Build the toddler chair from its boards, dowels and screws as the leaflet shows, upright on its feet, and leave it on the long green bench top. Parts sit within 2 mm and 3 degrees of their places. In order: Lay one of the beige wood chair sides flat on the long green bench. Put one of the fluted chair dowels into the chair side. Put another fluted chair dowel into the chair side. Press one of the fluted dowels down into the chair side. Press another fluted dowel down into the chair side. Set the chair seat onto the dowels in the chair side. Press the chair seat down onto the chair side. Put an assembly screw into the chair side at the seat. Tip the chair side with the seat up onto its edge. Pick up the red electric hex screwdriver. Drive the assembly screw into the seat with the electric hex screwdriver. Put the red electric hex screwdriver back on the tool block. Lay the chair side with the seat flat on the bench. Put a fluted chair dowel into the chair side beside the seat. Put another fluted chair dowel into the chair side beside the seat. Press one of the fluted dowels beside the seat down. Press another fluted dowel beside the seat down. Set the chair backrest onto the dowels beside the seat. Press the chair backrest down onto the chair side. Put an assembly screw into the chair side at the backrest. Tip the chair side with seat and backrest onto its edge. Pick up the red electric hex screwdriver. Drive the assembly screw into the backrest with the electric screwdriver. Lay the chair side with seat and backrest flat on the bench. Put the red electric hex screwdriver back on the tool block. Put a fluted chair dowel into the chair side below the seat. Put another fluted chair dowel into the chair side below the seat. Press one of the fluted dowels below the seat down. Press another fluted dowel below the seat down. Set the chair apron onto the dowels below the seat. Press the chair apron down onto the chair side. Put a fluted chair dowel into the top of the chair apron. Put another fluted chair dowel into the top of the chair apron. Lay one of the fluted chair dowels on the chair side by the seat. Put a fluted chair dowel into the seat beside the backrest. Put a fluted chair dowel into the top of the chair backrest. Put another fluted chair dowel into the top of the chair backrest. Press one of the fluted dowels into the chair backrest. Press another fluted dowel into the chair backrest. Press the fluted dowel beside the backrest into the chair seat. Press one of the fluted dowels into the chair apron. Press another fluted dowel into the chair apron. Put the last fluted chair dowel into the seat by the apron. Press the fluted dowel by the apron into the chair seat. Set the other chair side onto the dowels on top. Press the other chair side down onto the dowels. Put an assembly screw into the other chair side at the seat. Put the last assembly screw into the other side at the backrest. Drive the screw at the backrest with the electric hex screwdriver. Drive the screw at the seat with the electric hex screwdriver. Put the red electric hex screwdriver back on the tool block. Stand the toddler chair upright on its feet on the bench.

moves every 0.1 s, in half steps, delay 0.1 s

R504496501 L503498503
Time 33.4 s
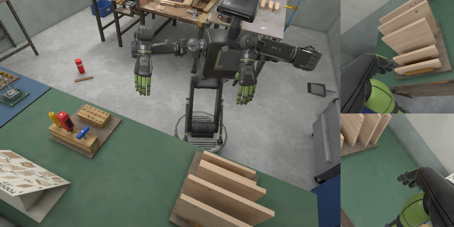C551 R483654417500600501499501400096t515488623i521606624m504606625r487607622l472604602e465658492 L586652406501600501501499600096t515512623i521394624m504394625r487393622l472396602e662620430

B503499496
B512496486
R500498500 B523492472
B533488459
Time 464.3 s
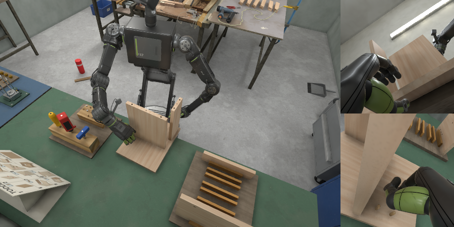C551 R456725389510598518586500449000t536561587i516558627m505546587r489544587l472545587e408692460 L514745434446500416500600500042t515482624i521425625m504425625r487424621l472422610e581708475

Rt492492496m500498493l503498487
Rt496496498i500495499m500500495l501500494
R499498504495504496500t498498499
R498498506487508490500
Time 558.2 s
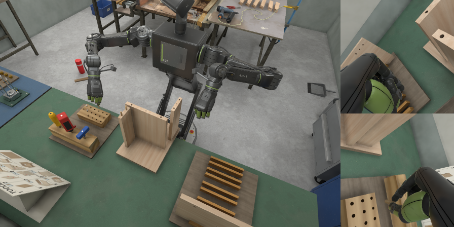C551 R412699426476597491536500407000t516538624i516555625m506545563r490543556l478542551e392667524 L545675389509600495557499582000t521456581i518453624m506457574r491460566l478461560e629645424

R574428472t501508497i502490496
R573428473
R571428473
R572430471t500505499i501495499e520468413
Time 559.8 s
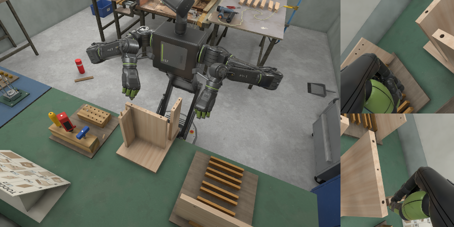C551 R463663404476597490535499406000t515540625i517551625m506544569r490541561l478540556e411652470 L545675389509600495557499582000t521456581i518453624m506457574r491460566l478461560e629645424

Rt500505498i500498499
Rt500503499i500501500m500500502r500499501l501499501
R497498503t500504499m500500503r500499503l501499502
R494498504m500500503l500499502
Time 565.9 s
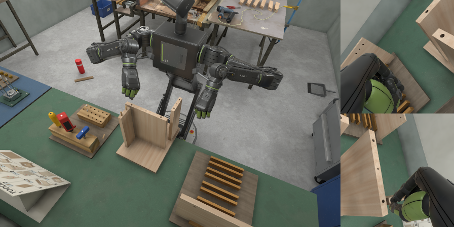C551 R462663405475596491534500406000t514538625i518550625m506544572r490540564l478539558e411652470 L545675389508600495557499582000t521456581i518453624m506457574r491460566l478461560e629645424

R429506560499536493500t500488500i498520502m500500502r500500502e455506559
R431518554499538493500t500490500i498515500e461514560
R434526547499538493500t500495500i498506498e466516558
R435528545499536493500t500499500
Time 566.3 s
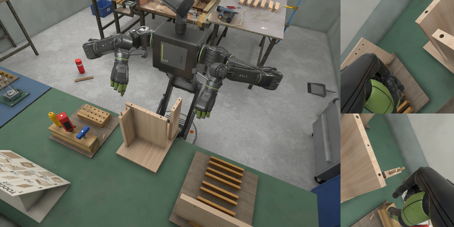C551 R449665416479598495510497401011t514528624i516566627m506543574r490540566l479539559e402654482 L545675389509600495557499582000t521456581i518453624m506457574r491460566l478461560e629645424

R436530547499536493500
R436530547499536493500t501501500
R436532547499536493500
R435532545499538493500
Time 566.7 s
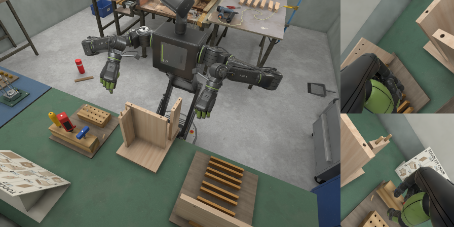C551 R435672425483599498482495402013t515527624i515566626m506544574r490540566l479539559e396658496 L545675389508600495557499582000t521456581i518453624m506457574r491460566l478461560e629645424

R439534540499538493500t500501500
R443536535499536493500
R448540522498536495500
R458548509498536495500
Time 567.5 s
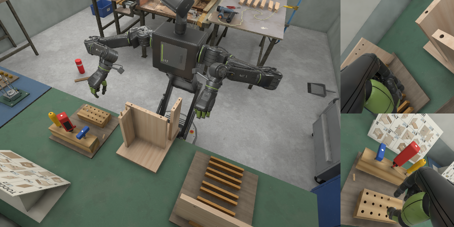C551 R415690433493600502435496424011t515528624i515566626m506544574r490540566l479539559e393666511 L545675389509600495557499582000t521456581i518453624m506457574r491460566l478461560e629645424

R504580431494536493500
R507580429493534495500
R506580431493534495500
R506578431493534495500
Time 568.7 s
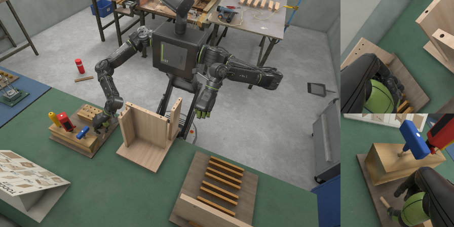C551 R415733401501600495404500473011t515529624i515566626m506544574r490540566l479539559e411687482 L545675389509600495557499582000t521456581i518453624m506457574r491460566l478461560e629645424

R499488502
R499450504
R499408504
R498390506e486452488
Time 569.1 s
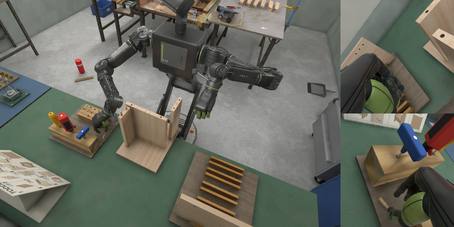C551 R415729401501600494404500473011t515529624i515566626m506544574r490540566l479539559e411685482 L545676389509600495557499582000t521456581i518453624m506457574r491460566l478461560e629645424

R498390506e488452487
R498390506e491450484
R499402504
R499440504
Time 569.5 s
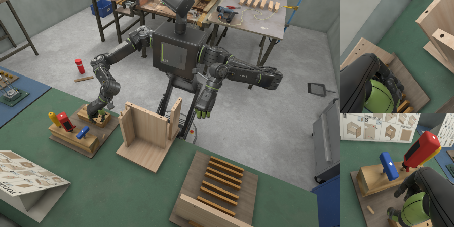C551 R415706402501600494404500473011t515529624i515566626m506544574r490540566l479539559e408675479 L545675389509600495557499582000t521456581i518453624m506457574r491460566l478461560e629645424

hold
R499498502
R499498502
Ri500501500
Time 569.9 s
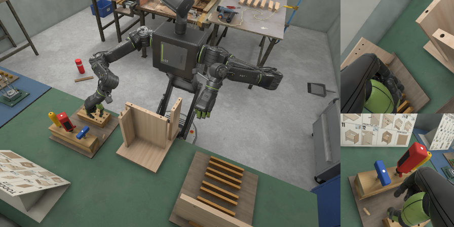C551 R415698402502600495404500473011t515529624i515566626m506544574r490540566l479539559e408672478 L545675389509600495557499582000t521456581i518453624m506457574r491460566l478461560e629645424

Rt500495501i500507501
Rt500482502i499521502
Rt500469501i500533499
Rt500467498i500531496
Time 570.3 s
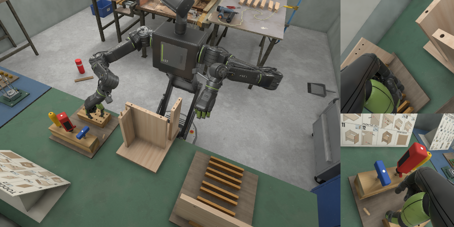C551 R415698402502600494404500473031t515517626i514581628m506544574r490540566l479539559e408672478 L545675389509600495557499582000t521456581i518453624m506457574r491460566l478461560e629645424

Rt500477496i501519496
hold
hold
hold
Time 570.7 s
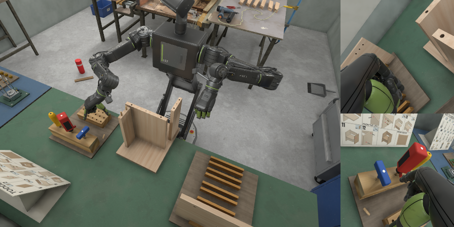C551 R415698402502600494404500473071t515489623i515606623m506544574r490540566l479539559e408672478 L545675389509600495557499582000t521456581i518453624m506457574r491460566l478461560e629645424

R493534517t500512501i500493502
R490570526t500516500i500488502
R493586512500506500500t500516496i500488501
R502588490498512499500t500512489i500493499
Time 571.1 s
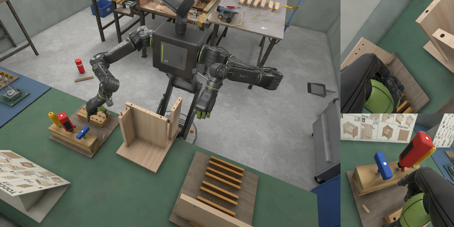C551 R414708405501600495404500473053t515501623i515594627m506544574r490540566l479539559e406676481 L545675389508600495557499582000t521456581i518453624m506457574r491460566l478461560e629645424

R509590473496514499500t501512484e527532481
R509582471496512500500t501511487i500492488e530530478
R505548483497508501500t501513493i500489482e521520485
Rt501510498i501491484
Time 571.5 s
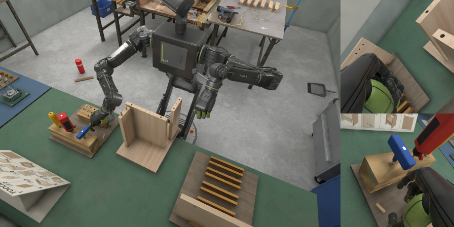C551 R415726399501600493402500482031t516517607i515583619m506544574r490540566l479539559e412684479 L545676389509600495557499582000t521456581i518453624m506457574r491460566l478461560e629645424

Rt501511500i501491493
Rt501507500i502490499
Ri501488500
Rt499494499i500499499m500500499r500500499
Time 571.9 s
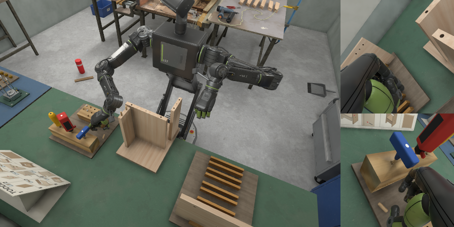C551 R415727399501600493401500483013t517529607i517570608m506544574r490540566l479539559e412685478 L545675389509600495557499582000t521456581i518453624m506457574r491460566l478461560e629645424

Rt499496500i500496500m499500500r499500500
Rt500499500
Rt501503500
Rt500502500i500499500
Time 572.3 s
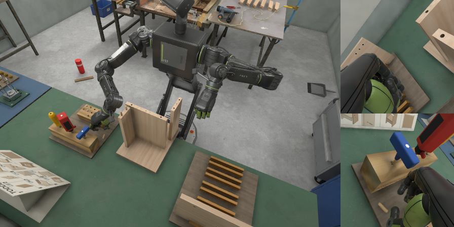C551 R415727399501600493401500483013t517527607i517566608m506543574r490540566l479539559e412685478 L545675389509600495557499582000t521456581i518453624m506457574r491460566l478461560e629645424

Rt500502499i501496498m501500499r500500499l500500499
Rt500502500i500499500m501500500r501500500l500500501
Rt500501499i500497499r500500499l500500499
Rt500500501i500501500r500500501l500500501
Rt500501500
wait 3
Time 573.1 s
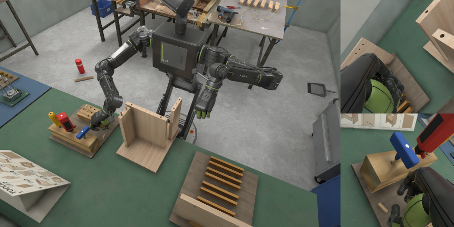C551 R415727399501600493401500483008t517530606i518564607m507543574r490540567l478539560e412685478 L545675389509600495557499582000t521456581i518453624m506457574r491460566l478461560e629645424

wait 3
R501522496
R504548491
R508560490
R507556492
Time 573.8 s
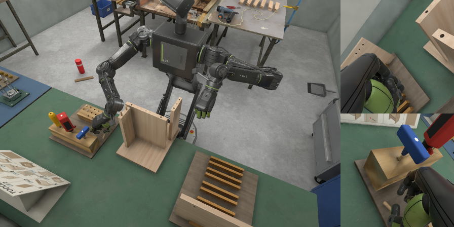C551 R416734397501600493401500483008t517530606i518564607m507543574r490540567l478539560e414687478 L545675389509600495557499582000t521456581i518453624m506457574r491460566l478461560e629645424

R503534497
hold
hold
hold
R496506509
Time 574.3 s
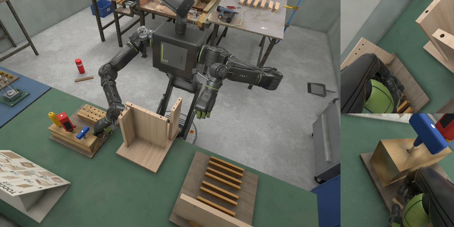C551 R416740396501600493401500483008t517530606i518564607m507543574r490540567l478539560e417690477 L545675389509600495557499582000t521456581i518453624m506457574r491460566l478461560e629645424

R494516515
R493520517
R494518515
R496514509
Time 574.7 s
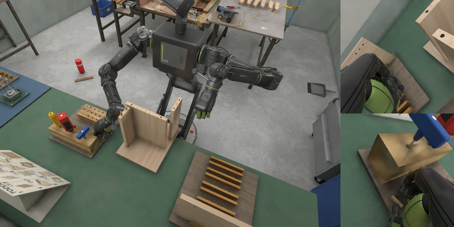C551 R416743398501600493401500483008t517530606i518564607m507543574r490540567l478539560e416691479 L545675389509600495557499582000t521456581i518453624m506457574r491460566l478461560e629645424

R499512504
R499508502
Rt501499501
Ri500500501
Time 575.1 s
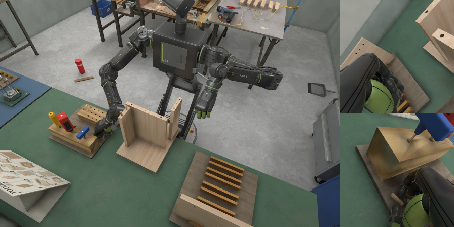C551 R415745399501600492401499483008t517531606i518564607m507543574r490540567l478539560e416692480 L545675389508600495557499582000t521456581i518453624m506457574r491460566l478461560e629645424

Rt501504501i500496501
hold
Ri500495500
Rt500502500i501495500
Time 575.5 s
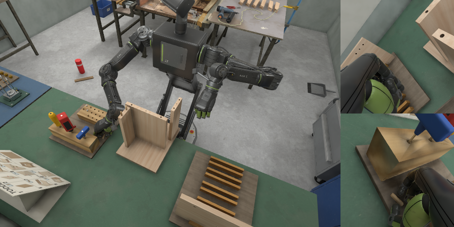C551 R415745399501600492401499483005t518533606i518562608m507543574r490540567l478539560e416692480 L545675389508600495557499582000t521456581i518453624m506457574r491460566l478461560e629645424

Ri501495500
Rt500502501i501496501
Rt500502501i500496501
Rt500503501i500496501
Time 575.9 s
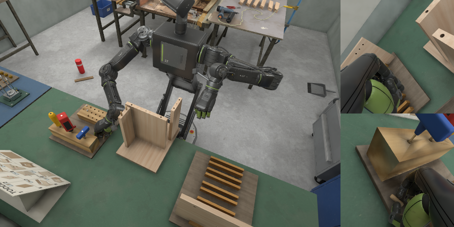C551 R415745399501600492401499483000t518535606i519556607m507543574r490540567l478539560e416692480 L545675389508600495557499582000t521456581i518453624m506457574r491460566l478461560e629645424

Rt500500499i500499499r500500499l500500499
Rt500502498i500498498m500500497r500500497l501500497
hold
Rt500503499i500497499m500500497r500500497l501501497
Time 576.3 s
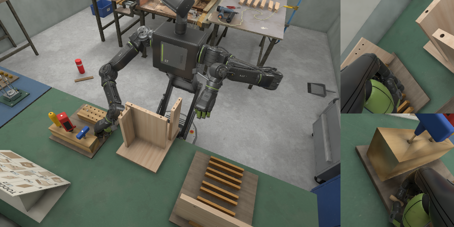C551 R415745399501600492401499483000t517536605i519555607m507543573r490540565l478539559e416692480 L545675389509600495557499582000t521456581i518453624m506457574r491460566l478461560e629645424

Rm500500497r500500497l501500497
hold
Rm500500497r500500497l500500498
hold
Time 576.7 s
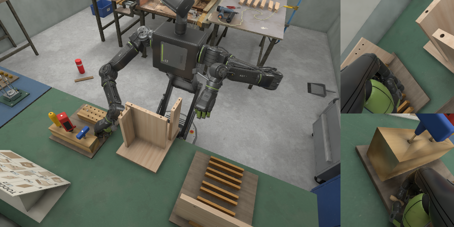C551 R415745399501600492401499483000t517536605i519554607m507544569r490540562l479539555e416692480 L545675389508600495557499582000t521456581i518453624m506457574r491460566l478461560e629645424

Rm500500497r500501498l500501498
hold
hold
Rm500501498r500501498l500501499
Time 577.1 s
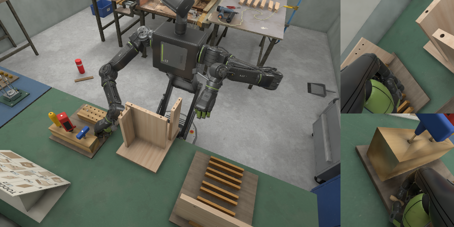C551 R415745399501600492401499483000t517536605i519554607m507544566r490541559l479540553e416692480 L545675389508600495557499582000t521456581i518453624m506457574r491460566l478461560e629645424

hold
hold
hold
R500498504
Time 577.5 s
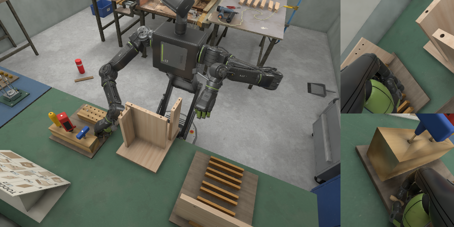C551 R415745399501600492401499483000t517536605i519554607m507545564r490542557l478541552e416692480 L545675389508600495557499582000t521456581i518453624m506457574r491460566l478461560e629645424

R500492504
R501486503
R499482502e495488496
R499482502
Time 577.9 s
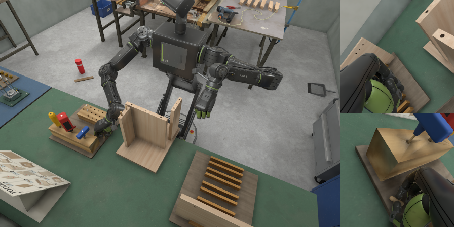C551 R415744399501600492401500483000t517536605i519554607m507545564r490542557l478541552e416692480 L545675389509600495557499582000t521456581i518453624m506457574r491460566l478461560e629645424

R499482502
R499478502
R499472502
R499470504
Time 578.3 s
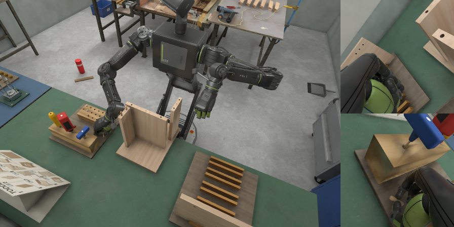C551 R415740399501600492401500483000t517536605i519554607m507545564r490542557l478541552e415690480 L545675389509600495557499582000t521456581i518453624m506457574r491460566l478461560e629645424

R499472504
R499482502
hold
hold
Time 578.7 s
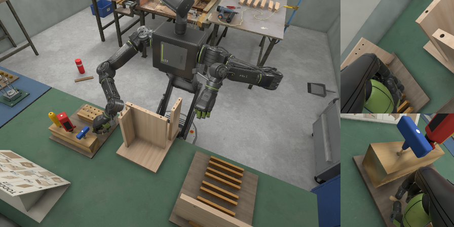C551 R415735399501600492401500483000t517536605i519554607m507545564r490542557l478541552e414688480 L545675389509600495557499582000t521456581i518453624m506457574r491460566l478461560e629645424

R493480523504486506500
R487462544508474512500
R483456553508468512500
R484458552510468513500
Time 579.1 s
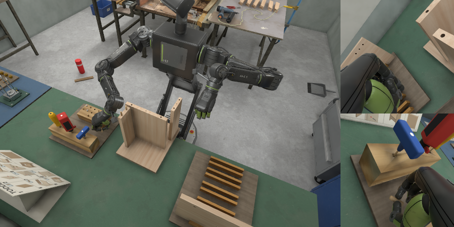C551 R414731404497600495404496474000t517536605i519554607m507545564r490542557l478541552e410686484 L545676389508600495557499582000t521456581i518453624m506457574r491460566l478461560e629645424

R484458552509468514500e460466546
R484458550509468514500
R485458548510468513500
R488460547510468513500
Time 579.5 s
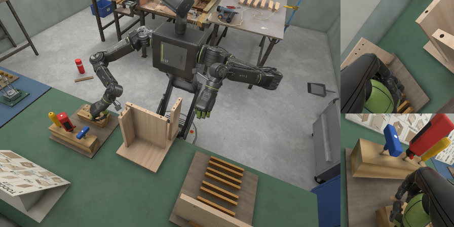C551 R410724414488599500412490454000t517536605i519554607m507545564r490542557l478541552e401680495 L545675389509600495557499582000t521456581i518453624m506457574r491460566l478461560e629645424

R489466543509468514500
R490472537509468516500
R491478529509468516500
R491484522509470516500
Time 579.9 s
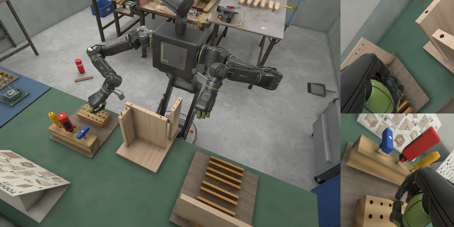C551 R407715424476597503430485431000t517536605i519554607m507545564r490542557l478541552e396674505 L545675389509600495557499582000t521456581i518453624m506457574r491460566l478461560e629645424

R493488519510470517500
R495490517510470517500
R497494514508470518500
R498498510506470517500
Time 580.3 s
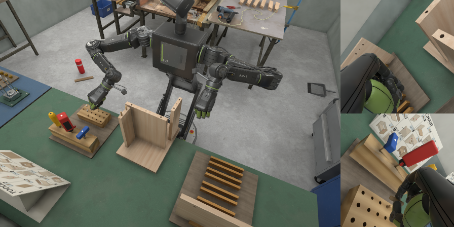C551 R405712428463593503450483415000t517536605i519554607m507545564r490542557l478541552e394671512 L545675389509600495557499582000t521456581i518453624m506457574r491460566l478461560e629645424

R497500507508470518500
R498502506508470518500
R499504502507470520500
R500506500507470520500
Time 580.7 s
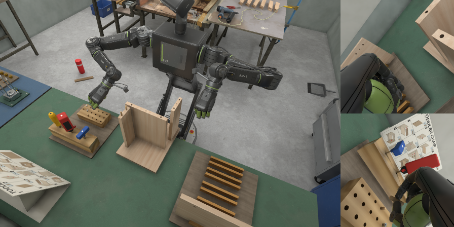C551 R404713429451587498473483405000t517536605i519554607m507545564r490542557l478541552e393669517 L545675389509600495557499582000t521456581i518453624m506457574r491460566l478461560e629645424

R500508500507472520500e497490514
R498510499507472520500
R498510499505470519500
R500512500508470518500
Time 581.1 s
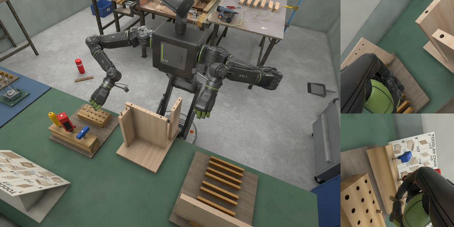C551 R403714428439579491497486401000t517536605i519554607m507545564r490542557l478541552e392668520 L545675389509600495557499582000t521456581i518453624m506457574r491460566l478461560e629645424

R500512500507470520500
R499512497507470520500
R498518499507470520500
R498526499506472517500
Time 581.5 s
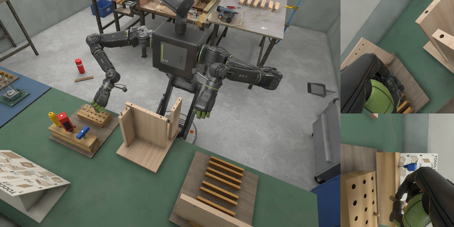C551 R402717427431570481521493402000t517536605i519554607m507545564r490542557l478541552e392667524 L545675389509600495557499582000t521456581i518453624m506457574r491460566l478461560e629645424

R500538500504482512500
R501546503502490505500
R504530501
R501510503
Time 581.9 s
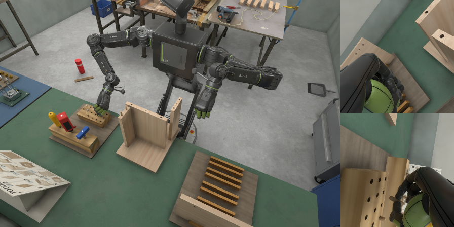C551 R402725426429564473535499406000t517536605i519554607m507545564r490542557l478541552e392669525 L545675389509600495557499582000t521456581i518453624m506457574r491460566l478461560e629645424

hold
hold
hold
Rt502503499i501496498r500501500
